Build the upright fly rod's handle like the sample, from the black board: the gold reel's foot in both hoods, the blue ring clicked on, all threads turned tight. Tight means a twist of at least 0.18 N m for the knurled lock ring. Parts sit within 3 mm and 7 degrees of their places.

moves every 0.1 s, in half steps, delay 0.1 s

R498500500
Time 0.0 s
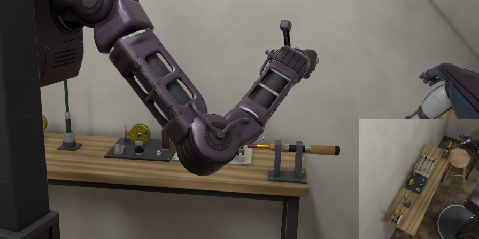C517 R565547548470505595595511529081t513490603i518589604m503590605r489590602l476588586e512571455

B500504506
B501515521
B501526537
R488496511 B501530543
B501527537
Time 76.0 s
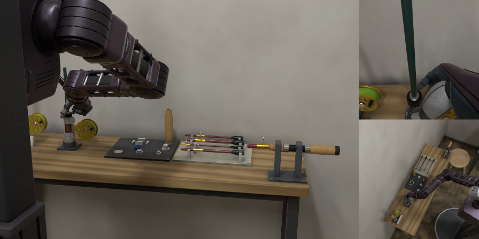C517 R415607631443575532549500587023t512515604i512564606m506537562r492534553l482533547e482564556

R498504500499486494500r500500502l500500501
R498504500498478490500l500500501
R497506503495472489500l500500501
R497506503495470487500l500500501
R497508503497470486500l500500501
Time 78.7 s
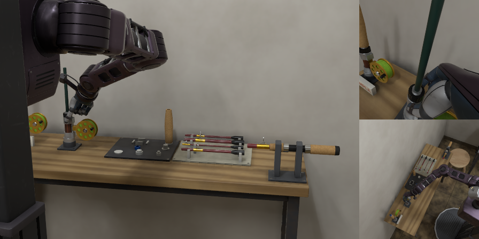C517 R415611632449586499499501600012t513521604i515556605m506537558r492534552l482533547e481547564

R500498498t501518494i502480493m500500497r499500498
Rt501512497i502486496r500500498l500500498
Rt500509498i500490497m500500498r500501498l500500498
R500498498500498500500m500501498r500501498
R500498498500492500500i501489497l500501499
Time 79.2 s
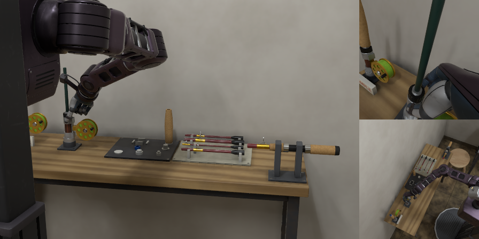C517 R415611632450586499497500600013t513521604i513556605m506537554r492534549l482534544e481547564

R500498498500488500500t500511497i502487496r500501499
R500498498500486500500t501513497i503485496
R500498500500490500500t501516496i503483495
Rt500518495i503481494r500501499l500501500
Rt499516496i502484495
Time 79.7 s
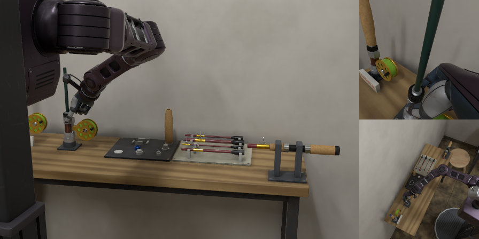C517 R415611632450586494488500599013t514521604i513555605m506538553r492535547l482535543e479543566

Rt498510498i501490498
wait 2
Ri502490497
R499498496
R501498496
Rt498511497i501489497
Rt498513496i502486496
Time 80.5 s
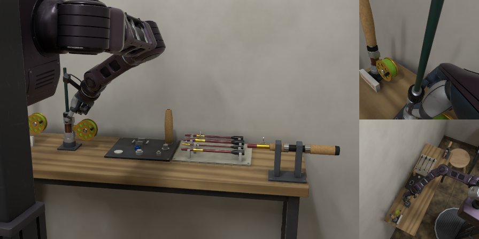C517 R415611632450586494488500599014t514521605i512556606m506538553r492536547l482535543e479543566

Rt498515496i502484495
Rt498517495i503482494
Rt499513497i503485496
Rt500504499i501495499
Rt500499500i500501500e505506497
R502498498t500497500i500503500
Rt500495500i500505500
Rt499490500i500511500m500499504r500499504l500498502
R499498496500500498500t499493500i500509500m500500505r500499503l500499502
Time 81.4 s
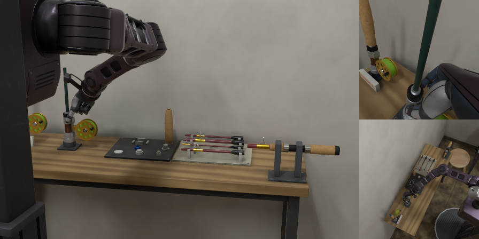C517 R415611632450586494488500599020t514517605i513560606m506538553r492536547l482535543e480544566

R509494494499508494500t499496500i500505500m500500505r500498506l500499503
R523488493500516490500t499500500m500500505r500500503
R535484490499524486500i500499500r500500503l501498503
R543486490500528482500m500499504r500500502l501498503
R545496490500526484500
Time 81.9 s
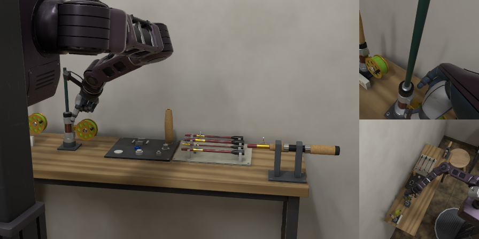C517 R421609630456590499501501600028t513512605i513567606m506537561r492535553l482533547e484543564

R541508493501522485500r500500502
R531518493500516490500r500500501l500500501
R518520496501510494500
R508516498l500501501
R503508503500502498500
